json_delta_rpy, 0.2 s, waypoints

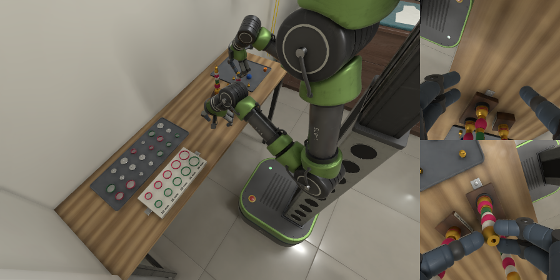R 426 -109 982, -10 4 -99, -94 32 10, 11, tips 0 -15 128, 12 12 130, -12 14 131. L 373 144 938, 10 -25 -96, 93 36 0, 71, tips 0 45 145, 12 -43 146, -12 -43 147. Base. Camera 29 603 1629, 38 -42 -82, -82 -57 -8

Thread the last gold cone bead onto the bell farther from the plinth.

{"right": {"position": {"x": 0.0, "y": 0.0, "z": -10.0}, "rotation": {"roll": 0.0, "pitch": -0.1, "yaw": 0.0}, "grip": 0.14, "thumb": {"thumb_x": 0.0, "thumb_y": -3.3, "thumb_z": 0.3}, "index": {"index_x": 0.0, "index_y": 4.2, "index_z": 0.0}, "middle": {"middle_x": 0.0, "middle_y": 4.3, "middle_z": 0.2}}, "left": {"position": {"x": -0.2, "y": 0.0, "z": -0.4}, "thumb": {"thumb_x": 0.0, "thumb_y": -0.4, "thumb_z": -0.1}, "index": {"index_x": 0.0, "index_y": 0.3, "index_z": 0.0}, "middle": {"middle_x": 0.0, "middle_y": 0.1, "middle_z": -0.1}}, "base": {"forward": 0.0, "left": -0.7, "turn_left": 0.0}}
